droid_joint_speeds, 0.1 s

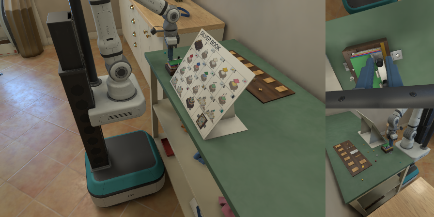R joints -5 -11 136 0 55 -166, 346 25 926, 1 0 -100, 16 99 0, 19. Torso joints 359. Base. Camera -38 -1033 1506, 23 73 -64, 95 -31 -1

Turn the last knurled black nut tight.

[0.00, 0.00, 0.00, 0.00, 0.00, 0.03, 0.83, 0.000, 0.000, 0.000, 0.00]
